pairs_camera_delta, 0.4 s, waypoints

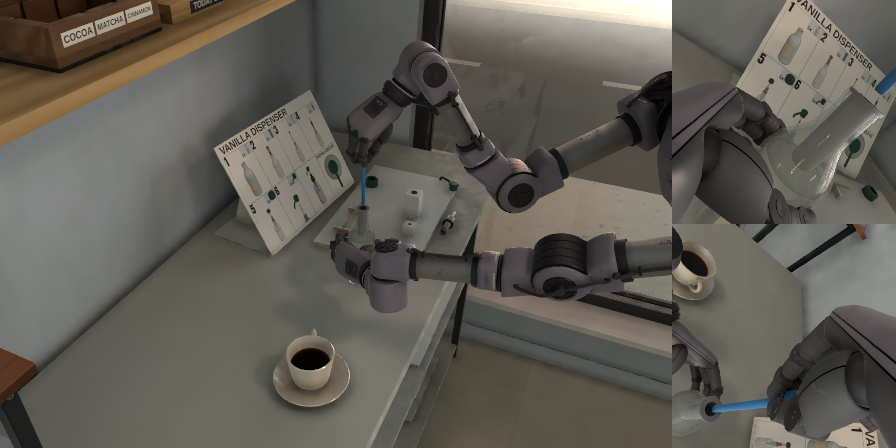R 61 -133 1235, -15 64 75, -78 39 -49, 0, tips 15 39 123, 21 52 125, 5 55 125, -12 43 56, -28 40 51. L 58 37 1355, 28 -31 91, 96 17 -24, 58, tips 15 -11 124, 24 -82 125, 5 -84 126, -14 -84 121, -35 -78 109. Base. Camera 1694, 0 -82 -57

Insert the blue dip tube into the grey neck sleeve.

R: position x=+0 y=+39 z=+26 rotation rx=+0.1 ry=-0.1 rz=+0.0 thumb thumb_x=-1 thumb_y=+6 thumb_z=-2 index index_x=+0 index_y=+1 index_z=+0 middle middle_x=+0 middle_y=-6 middle_z=-2 ring ring_x=+0 ring_y=+0 ring_z=+0 little little_x=+0 little_y=+0 little_z=+0 | L: position x=+0 y=+0 z=+0 rotation rx=+0.0 ry=+0.0 rz=+0.0 grip=-15 thumb thumb_x=+1 thumb_y=-29 thumb_z=-5 index index_x=+0 index_y=+15 index_z=-2 middle middle_x=+0 middle_y=+10 middle_z=-2 ring ring_x=-1 ring_y=+4 ring_z=+0 little little_x=-1 little_y=+1 little_z=+0 | base forward=+0 left=+0 turn_left=+0.0
